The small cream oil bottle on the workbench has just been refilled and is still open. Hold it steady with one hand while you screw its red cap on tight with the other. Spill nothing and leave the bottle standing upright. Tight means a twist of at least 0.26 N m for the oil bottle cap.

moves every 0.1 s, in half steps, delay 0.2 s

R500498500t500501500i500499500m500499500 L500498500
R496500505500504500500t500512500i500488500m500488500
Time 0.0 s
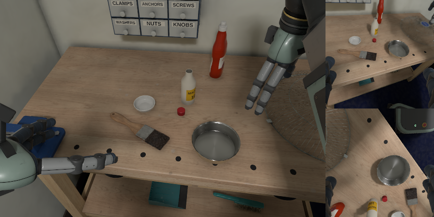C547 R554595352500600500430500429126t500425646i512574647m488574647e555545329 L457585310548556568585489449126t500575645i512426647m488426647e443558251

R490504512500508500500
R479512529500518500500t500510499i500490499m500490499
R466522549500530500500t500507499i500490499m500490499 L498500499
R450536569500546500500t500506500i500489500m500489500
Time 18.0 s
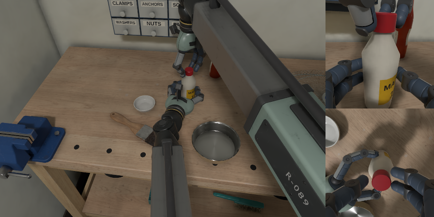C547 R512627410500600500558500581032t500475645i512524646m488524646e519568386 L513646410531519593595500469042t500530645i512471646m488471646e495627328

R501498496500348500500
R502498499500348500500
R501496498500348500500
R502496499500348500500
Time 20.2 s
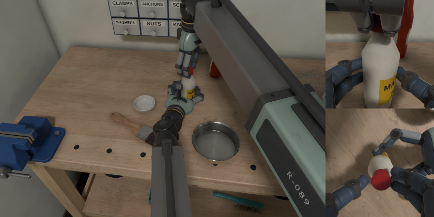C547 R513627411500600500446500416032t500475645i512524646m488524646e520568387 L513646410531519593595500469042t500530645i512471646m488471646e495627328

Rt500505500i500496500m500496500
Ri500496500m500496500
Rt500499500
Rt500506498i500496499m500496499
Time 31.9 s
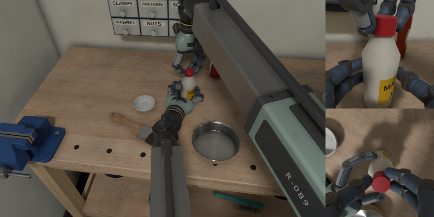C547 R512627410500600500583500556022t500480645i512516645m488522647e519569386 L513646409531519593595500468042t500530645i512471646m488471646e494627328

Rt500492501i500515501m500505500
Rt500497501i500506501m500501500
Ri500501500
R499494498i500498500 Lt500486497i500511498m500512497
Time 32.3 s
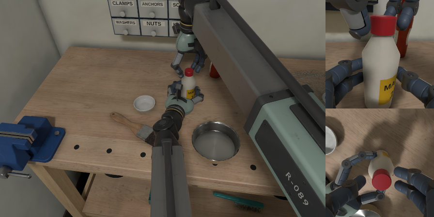C547 R512627410500600500582500557043t500470645i512531646m488530647e519569386 L513646410531519593595500469042t500530645i512471646m488471646e495626328

R499488498 Lt500499500i500501500m500501500
R499474498 Lt500502500i500498500m500498500
R498456499 Lt500503500i500496500m500496500
R498434499 L497496495t500509500i500489500m500490500
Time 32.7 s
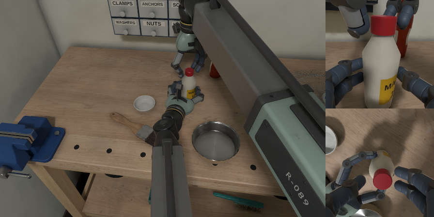C547 R512626410500600500582500557042t500470645i512529646m488529647e519568386 L513646410531519593595500469046t500532645i512470647m488469646e495626328

R499416498 L495496488t500516500i500484500m500485500
R499410498 L490492476t500512500i500488500m500489500
R499414498 L487486459t500506500
R501430498 L481478443i500499500
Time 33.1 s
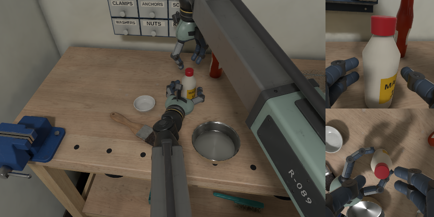C547 R512615410500600500582500557042t500470645i512529646m488529647e519558386 L512645408531519593595500469072t500545646i512456647m488457647e494626327

R501450498 L475468426
R501468498 L472462422
L475462426
L481466441
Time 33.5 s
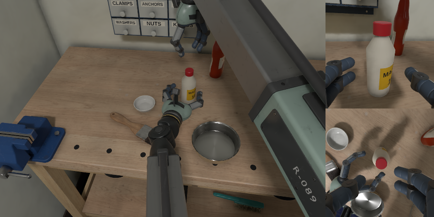C547 R512606410500600500582500557042t500470645i512529646m488529647e519550387 L509641398531519593595500469074t500546646i512455647m488455646e492622317

L487474459
L491482474
hold
hold
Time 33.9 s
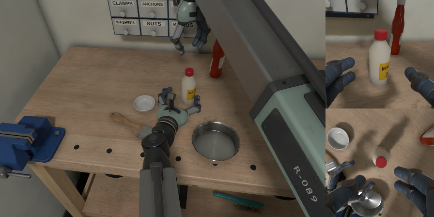C547 R512605410500600500582500557042t500470645i512529646m488529647e519549387 L506637390531519593595500469074t500546646i512455647m488455646e490618309

hold
hold
hold
hold
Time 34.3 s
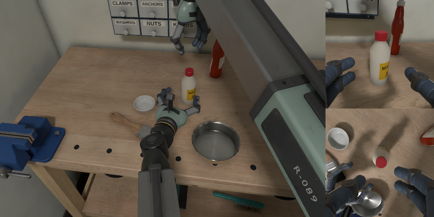C547 R512605410500600500582500557042t500470645i512529646m488529647e519549387 L506637390531519593595500469074t500546646i512455647m488455646e489618309

hold
hold
hold
hold
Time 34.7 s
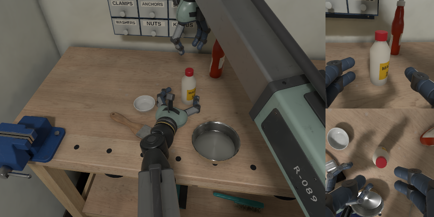C547 R512605410500600500582500557042t500470645i512529646m488529647e519549387 L506637390531519593595500469074t500546646i512455647m488455646e489618309

hold
hold
hold
hold
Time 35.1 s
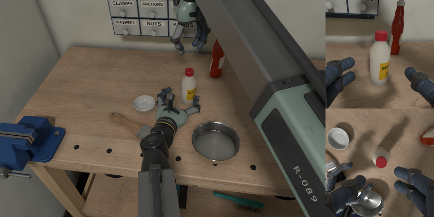C547 R512605410500600500582500557042t500470645i512529646m488529647e519549387 L506637390531519593595500469074t500546646i512455647m488455646e489618309

done
